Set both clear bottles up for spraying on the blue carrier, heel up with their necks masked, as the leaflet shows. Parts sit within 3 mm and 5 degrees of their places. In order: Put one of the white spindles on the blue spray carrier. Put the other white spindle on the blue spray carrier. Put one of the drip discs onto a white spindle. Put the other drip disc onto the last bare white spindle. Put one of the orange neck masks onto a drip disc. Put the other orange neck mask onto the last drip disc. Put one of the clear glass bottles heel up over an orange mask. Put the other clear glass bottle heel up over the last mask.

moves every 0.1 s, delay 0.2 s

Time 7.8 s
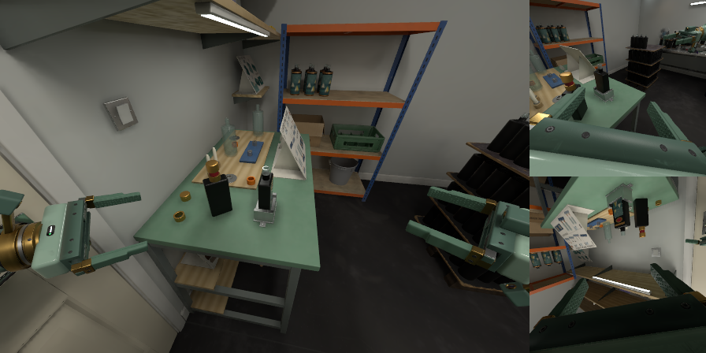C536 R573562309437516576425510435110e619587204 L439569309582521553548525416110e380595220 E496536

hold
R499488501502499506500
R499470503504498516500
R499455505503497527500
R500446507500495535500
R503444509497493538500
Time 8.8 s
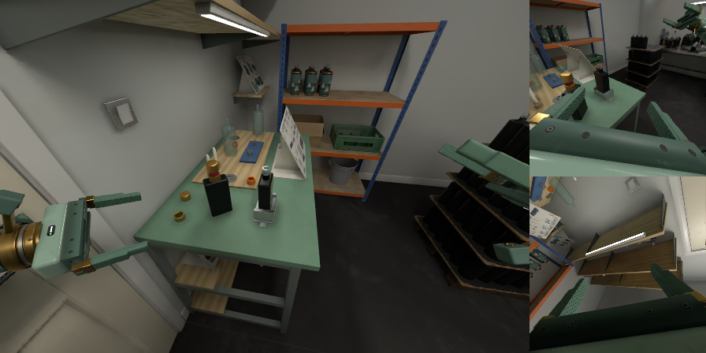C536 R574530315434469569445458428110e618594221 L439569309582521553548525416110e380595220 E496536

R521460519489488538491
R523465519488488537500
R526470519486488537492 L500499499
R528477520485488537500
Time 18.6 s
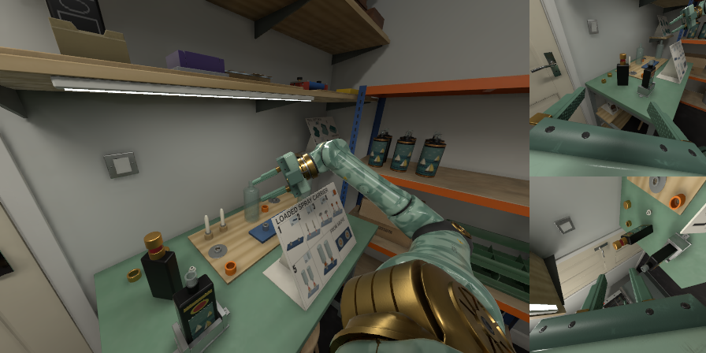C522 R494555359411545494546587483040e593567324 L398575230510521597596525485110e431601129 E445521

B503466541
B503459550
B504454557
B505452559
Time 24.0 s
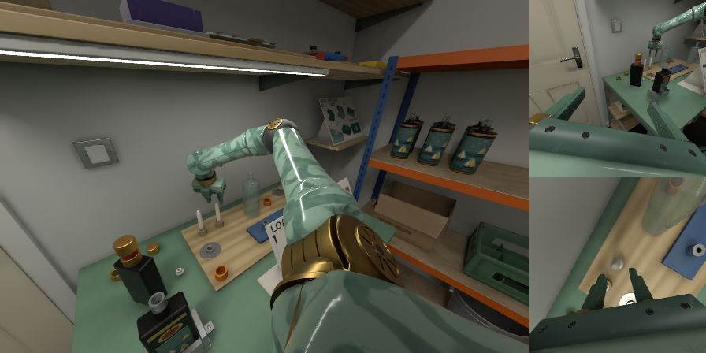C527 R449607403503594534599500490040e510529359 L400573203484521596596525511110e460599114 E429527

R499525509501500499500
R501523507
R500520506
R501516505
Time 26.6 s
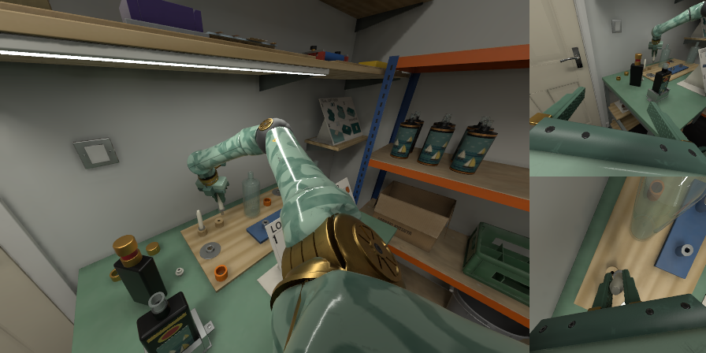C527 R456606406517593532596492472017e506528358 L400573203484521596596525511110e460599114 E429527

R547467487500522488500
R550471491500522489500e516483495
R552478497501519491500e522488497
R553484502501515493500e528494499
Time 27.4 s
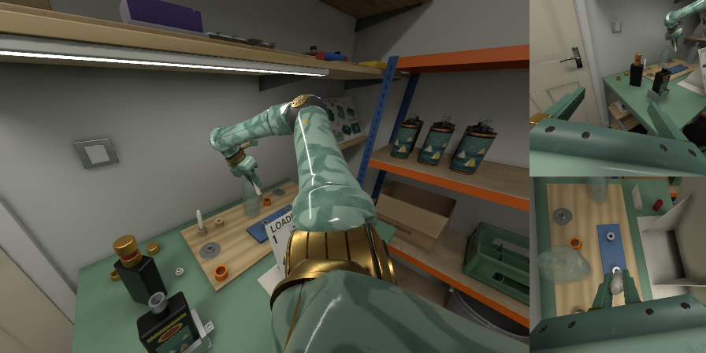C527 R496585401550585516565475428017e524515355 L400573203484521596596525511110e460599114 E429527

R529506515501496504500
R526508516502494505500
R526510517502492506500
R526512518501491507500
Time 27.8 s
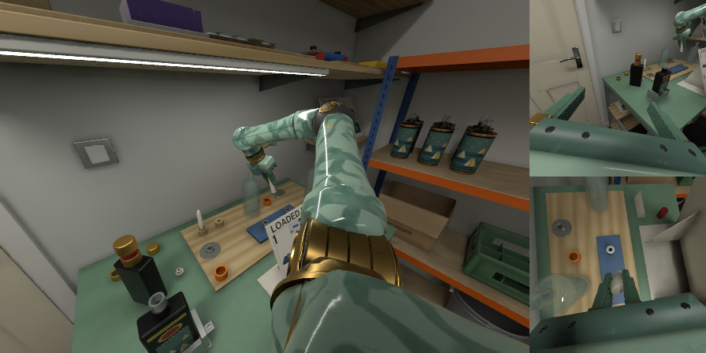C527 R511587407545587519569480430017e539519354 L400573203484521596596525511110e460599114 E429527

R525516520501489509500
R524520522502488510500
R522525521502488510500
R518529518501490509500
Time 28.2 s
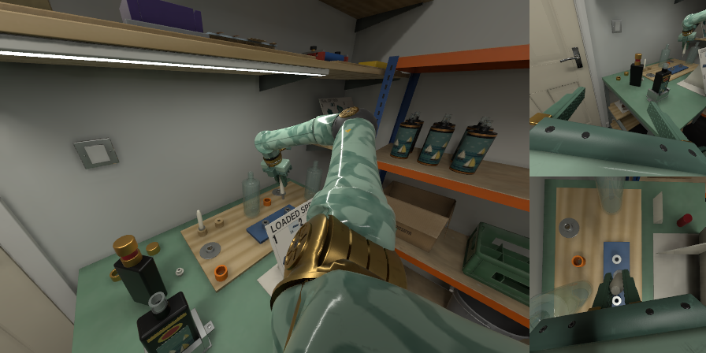C527 R522594416531592526580490441017e550522351 L400573203484521596596525511110e460599114 E429527

R512528511501494506500
R506523505501497503500
R502512501
R500503500
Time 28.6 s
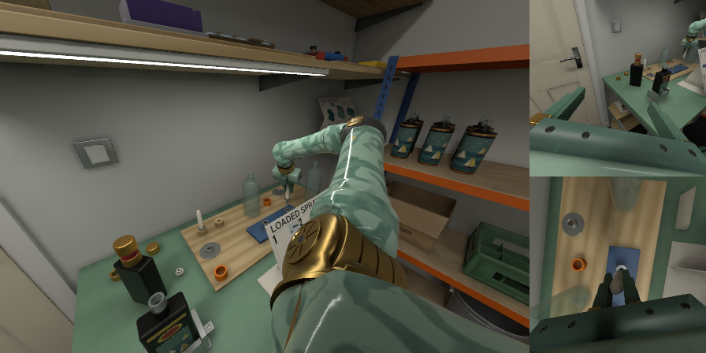C527 R529606422517594530587499452017e556526350 L400573203484521596596525511110e460599114 E429527

hold
hold
R502505500
R503509501499500500500
R503510501
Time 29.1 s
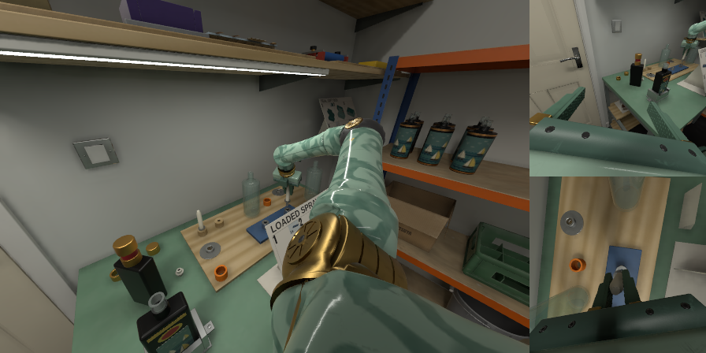C527 R529609422517594530588500452017e556527350 L400573203484521596596525511110e460599114 E429527

R501509500
R500510500
R500511500
R500513500
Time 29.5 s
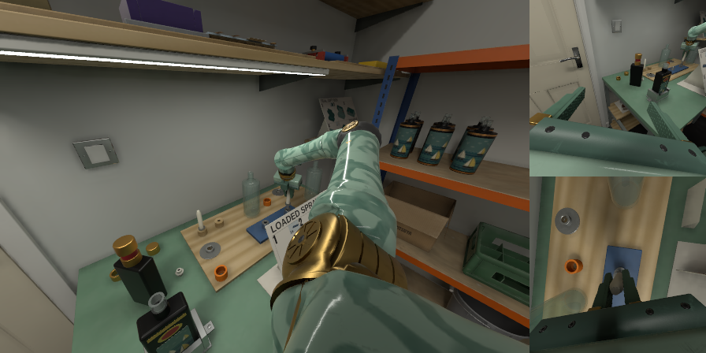C527 R530613423517594530588500452017e555529351 L400573203484521596596525511110e460599114 E429527

R500514499
R501512499
R500508499
hold
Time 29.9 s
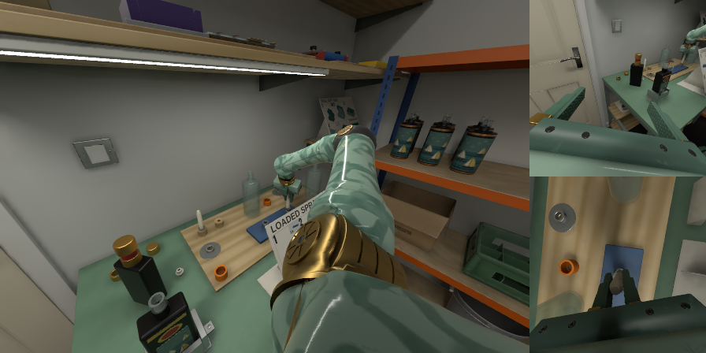C527 R530619423517594530588500452017e553531352 L400573203484521596596525511110e460599114 E429527

hold
hold
R500501500499500501523
hold
R500501499500500500500
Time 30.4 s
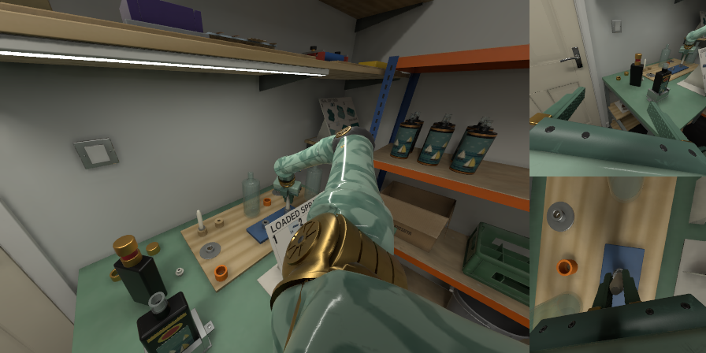C527 R530620423517594530588500452017e553532353 L400573203484521596596525511110e460599114 E429527

hold
hold
hold
hold
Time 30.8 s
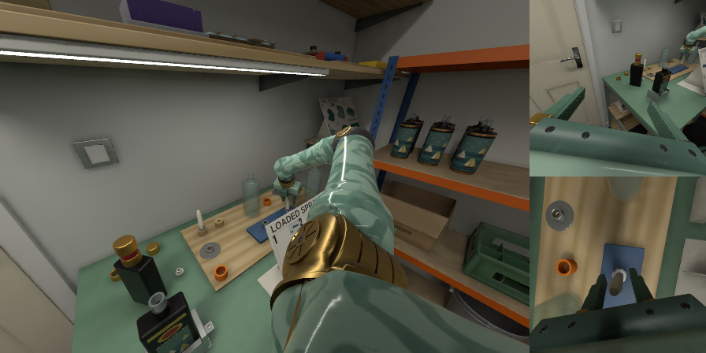C527 R530621423516594530588500452040e553532353 L400573203484521596596525511110e460599114 E429527

R499485498
R498469496
R496455494e511482490
R494449492e511481488
R492447492500501499500e507480489
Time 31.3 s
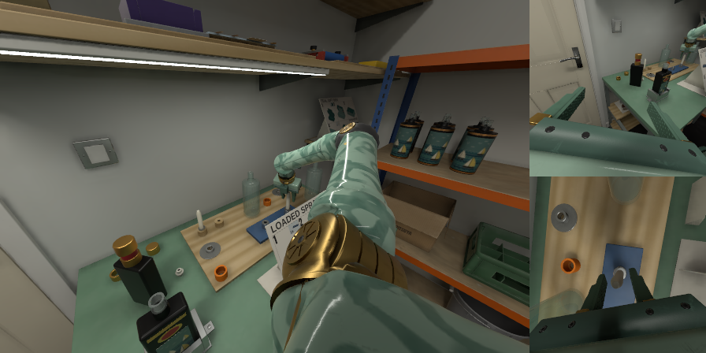C527 R530614422516594530588500452040e555529351 L400573203484521596596525511110e460599114 E429527

R489447490500501498500
R483449488500502498500
R478454486501502498500
R468464483501500498500
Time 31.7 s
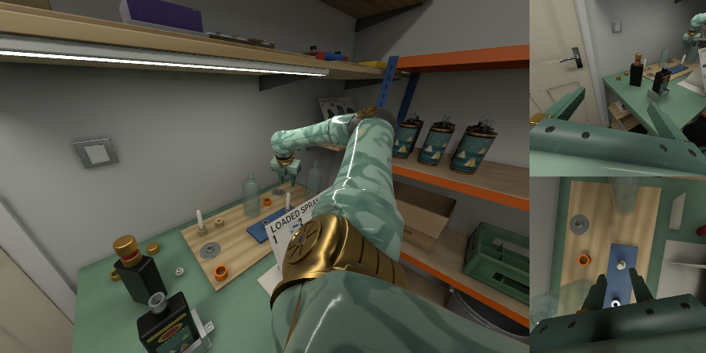C527 R526592418518594530587499451040e558520346 L400573203484521596596525511110e460599114 E429527

R459475480501498497500
R453488480500493496500
R450496480499488496500e477503512
R449502480498484496500e478509514
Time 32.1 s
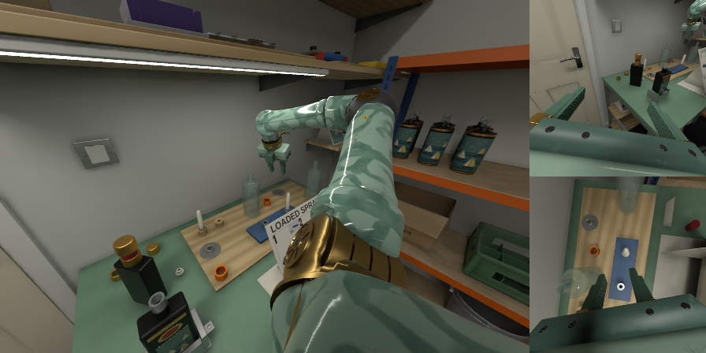C527 R512576411521592532587497451040e553512345 L400573203484521596596525511110e460599114 E429527

R448506482497480497500
R448510483497478498500
R448514483497477499500
R448516484498478501500
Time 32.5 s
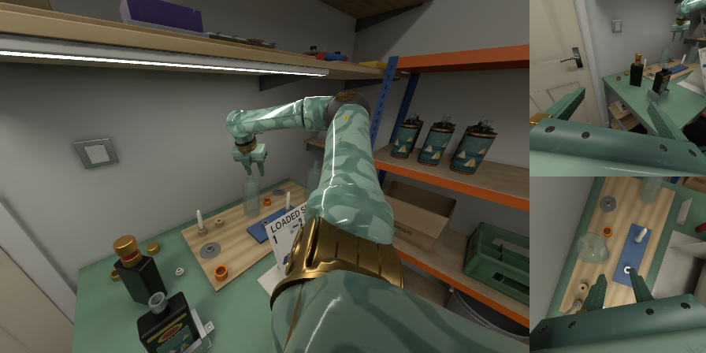C527 R490576403519592534596490472040e543514351 L400573203484521596596525511110e460599114 E429527

R448518485498478502500
R449519484498480503500
R450520485498483504500
R450523486499487506500
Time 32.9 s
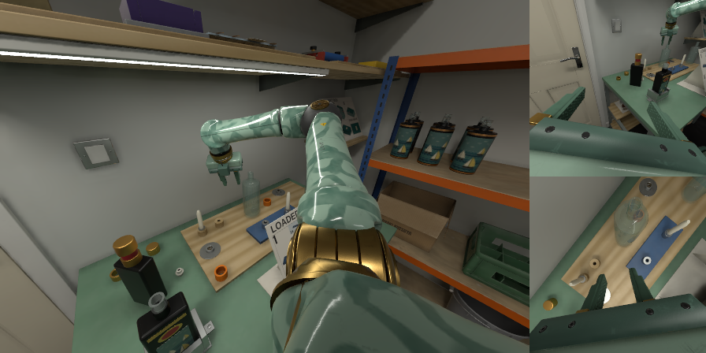C527 R467583396509593536599488505040e530519355 L400573203484521596596525511110e460599114 E429527

R452527487499491507500
R458531491499495507500
R467534496498497506500
R479531501e480516502
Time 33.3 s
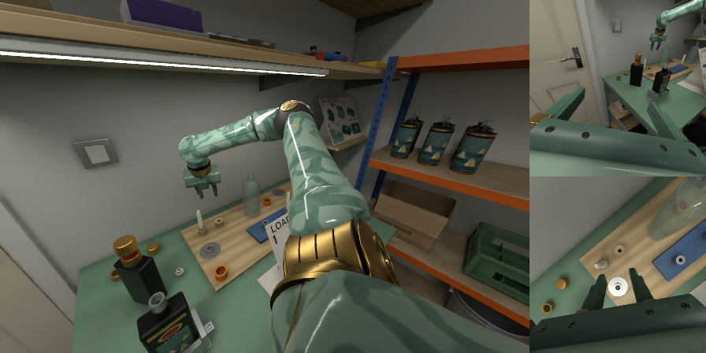C527 R446593390497594534597494525040e515519356 L400573203484521596596525511110e460599114 E429527

R490524504
R496513504500499502500
hold
hold
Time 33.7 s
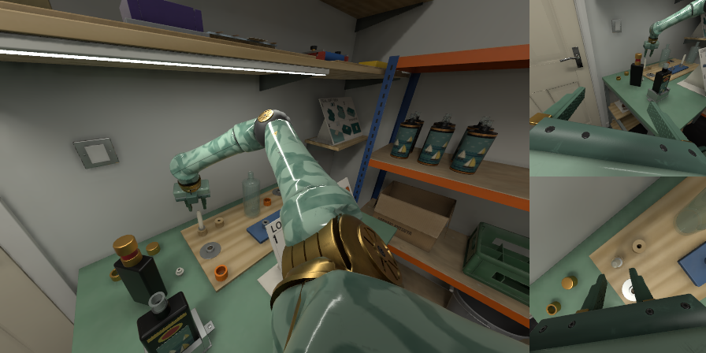C527 R436606389492594532596499527040e505524356 L401573203484521596596525511110e460599114 E429527

hold
R499509504501500500500
R497520507
R496525509501500499500
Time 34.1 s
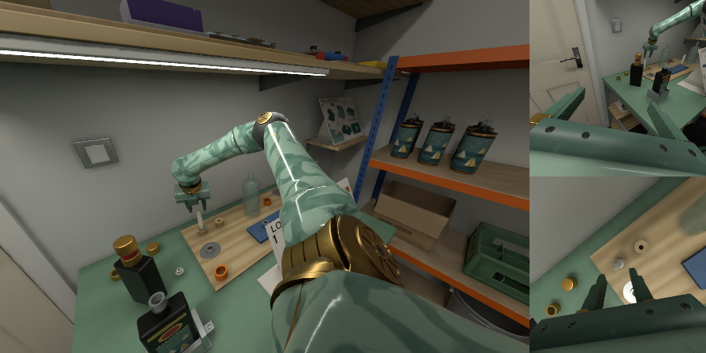C527 R435607390490594532596500528040e505525356 L400573203484521596596525511110e460599114 E429527

R496525509
R498523507
R499519506
R499515504
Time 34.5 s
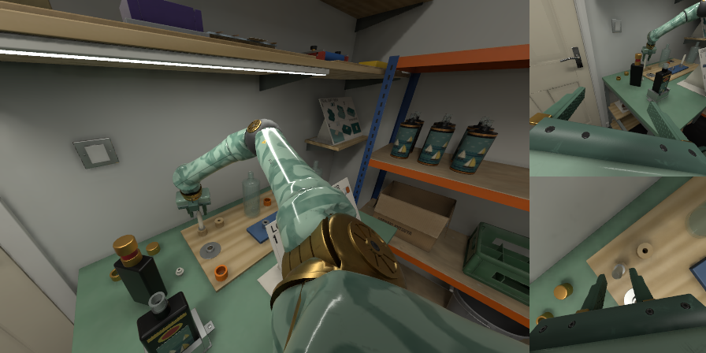C527 R434617393492594533596499528040e499529356 L401573203484521596596525511110e460599114 E429527

R499511503
R500505502
hold
hold
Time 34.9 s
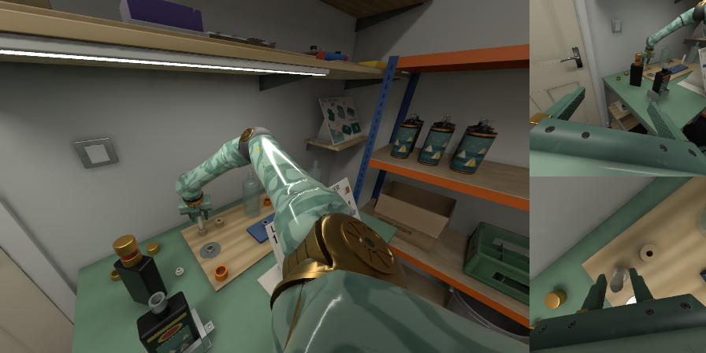C527 R433624396491594534596499528040e495533356 L401573203484521596596525511110e460599114 E429527

hold
R500500500500500500469
hold
hold
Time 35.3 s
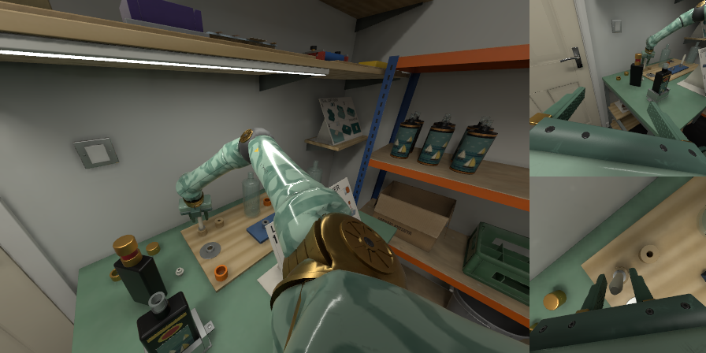C527 R433624396491594534596499529040e495533356 L401573203484521596596525511110e460599114 E429527

hold
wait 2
R500487499
R501475499
R506468499501503499500
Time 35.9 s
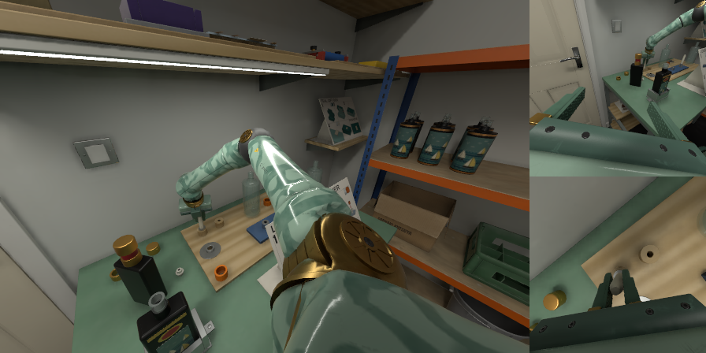C527 R433624396491594534596499529017e495533356 L401573203484521596596525511110e460599114 E429527

R514468498501505496500
R528468494502505491500
R541469490503505486500e520480499
R548469488503504484500e521480498
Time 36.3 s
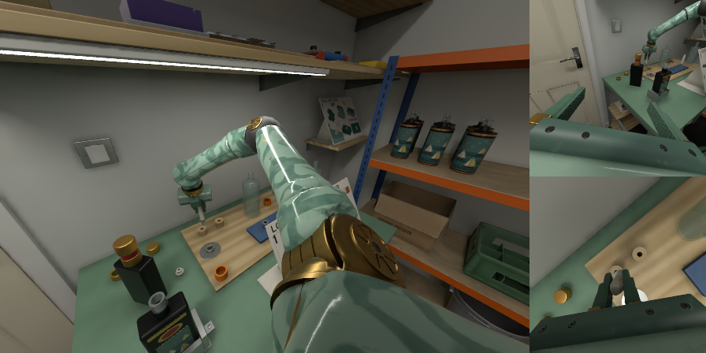C527 R437610395496594535597495524017e500527356 L401573203484521596596525511110e460599114 E429527

R549471488503504484500
R551473492503505484500
R553477496502507485500
R555483500499508487500
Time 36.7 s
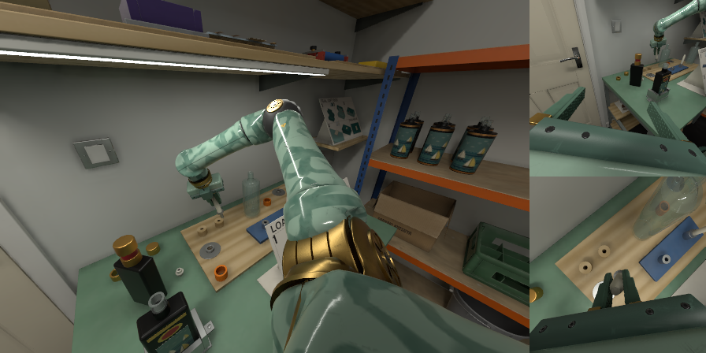C527 R457598390517590539595474518017e510518355 L400573203484521596596525511110e460599114 E429527

R556489503497509490500
R553498505494509494500e535506502
R548506506492508499500e538513503
R537512504491505504500
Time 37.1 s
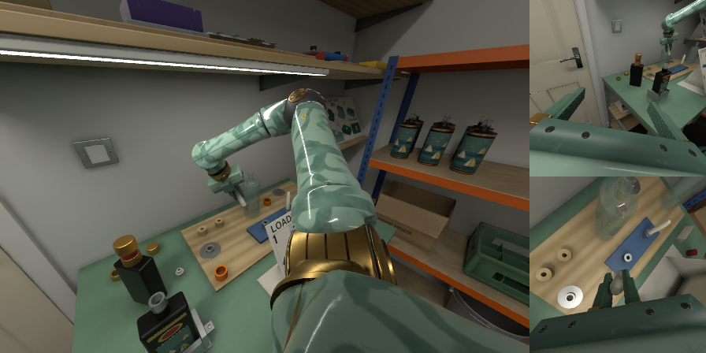C527 R480591390535587534591460508017e522513353 L400573203484521596596525511110e460599114 E429527

R525516501491502507500
R516517499492499510500
R511517499494498513500
R508516500497496514500
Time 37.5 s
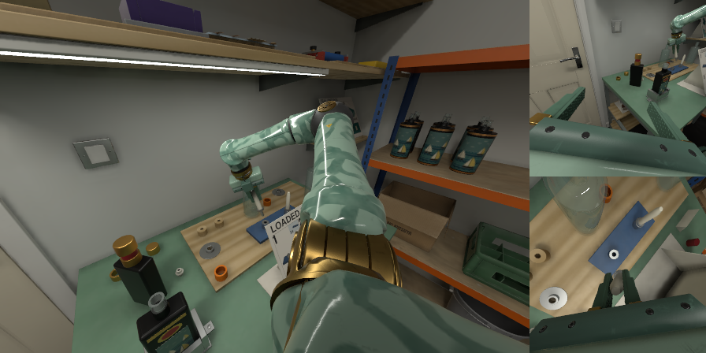C527 R494597391530593520595468507017e538519354 L400573203484521596596525511110e460599114 E429527

R508516502501495515500
R509514509505495515500
R510512516509495515500
R510510519511498511500
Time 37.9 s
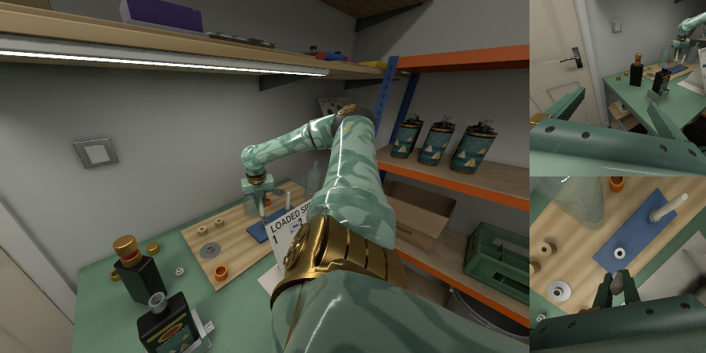C527 R498605392508598519598489514017e549520351 L400573203484521596596525511110e460599114 E429527

R510507517511501506500
R506504510
hold
R501499501501500500500
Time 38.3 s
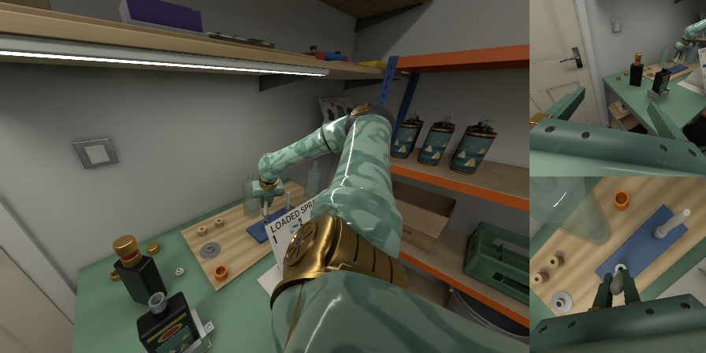C527 R503609399494594533599500516017e556519347 L400573203484521596596525511110e460599114 E429527

hold
hold
R500504502
R499508504
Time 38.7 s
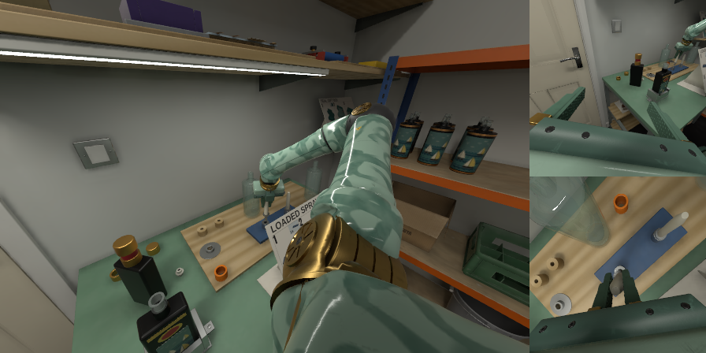C527 R503609400494594534599500516017e556519347 L400573203484521596596525511110e460599114 E429527

R499509503
R500508501
R500509500
R500511500
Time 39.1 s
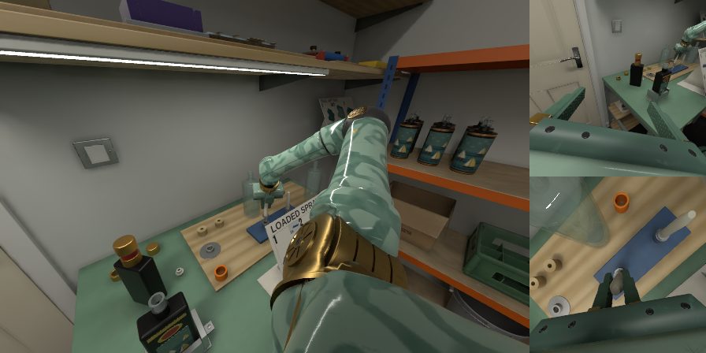C527 R502613401494594534599500516017e555521348 L400573203484521596596525511110e460599114 E429527

R500513500
R500513500
R501510500
R501507500
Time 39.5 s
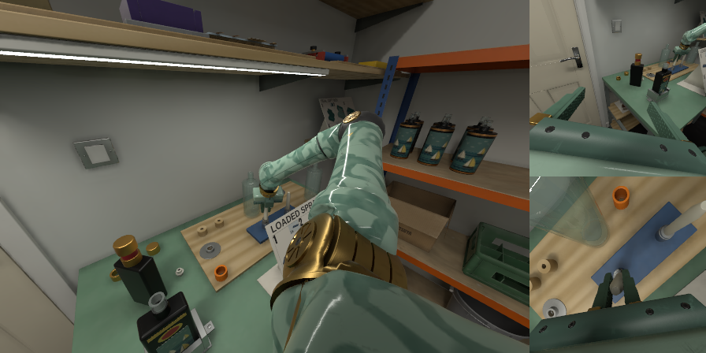C527 R502618401494594534599500516017e554523350 L400573203484521596596525511110e460599114 E429527

R501503500
R501501500
hold
hold
R501501500500500499523
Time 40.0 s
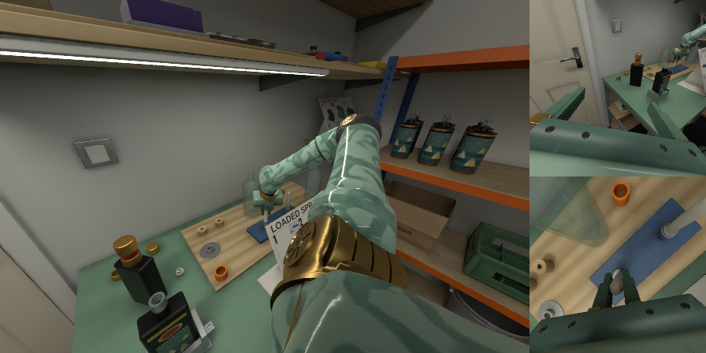C527 R502620401494594534599501516017e553525351 L400573203484521596596525511110e460599114 E429527

hold
hold
hold
hold
hold
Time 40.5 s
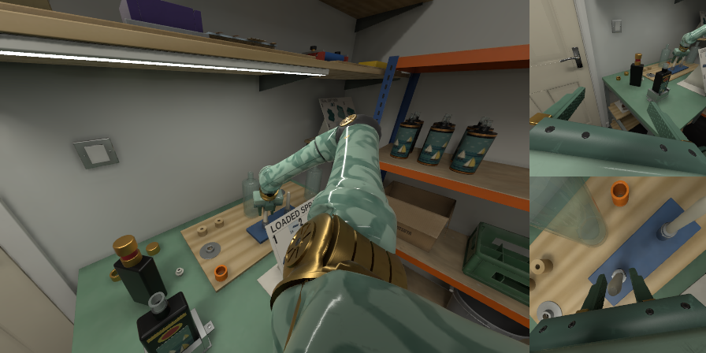C527 R503621401495594534599500516040e553525351 L400573203484521596596525511110e460599114 E429527

R500485498
R501470495e510485490
R501457492499500501500
R501451491499500502500
R499447490498500504500
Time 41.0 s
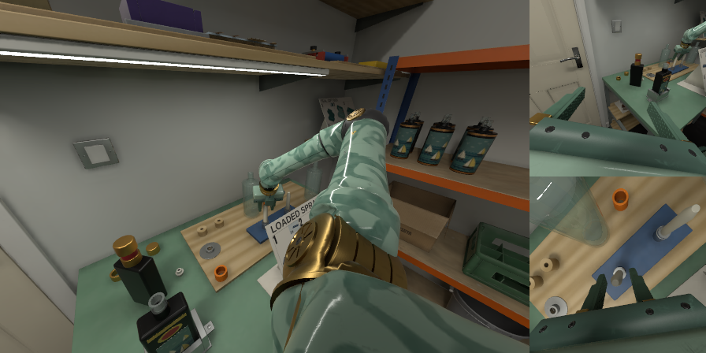C527 R503612400495594534599500516040e555522349 L400573203484521596596525511110e460599114 E429527

R498447488497499505500
R496447484495498508500e519486476
R494449480494497511500e522493476
R490455473492492515500e527504478
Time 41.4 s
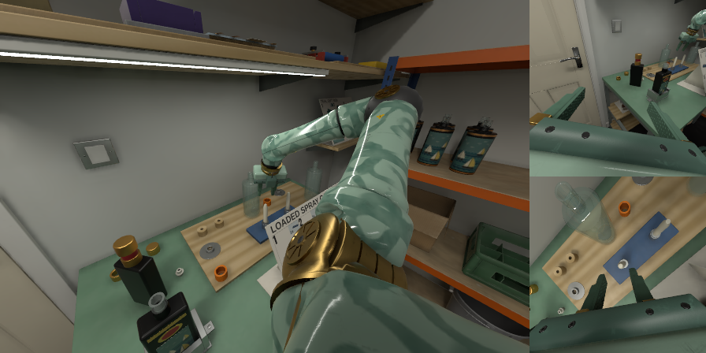C527 R502590395488594531598507516040e561511340 L400573203484521596596525511110e460599114 E429527

R485463467492485519505
R478482468492479522500
R473501475493477523503
R468520484496475522500
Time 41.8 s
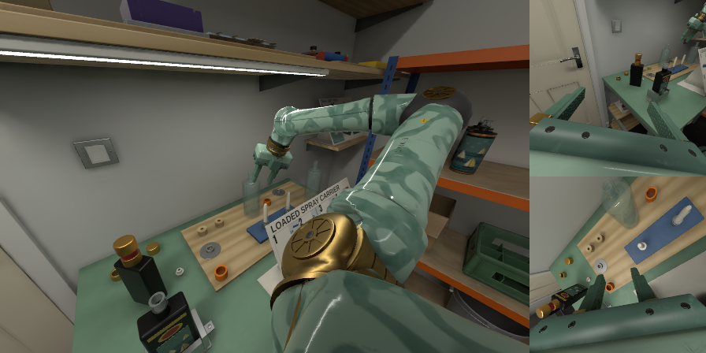C527 R497572383462591518590532529045e573512330 L400573203484521596596525511110e460599114 E429527

R466532491499476519503
R466539497502478515500
R468542500505481510503
R470543501508482506500
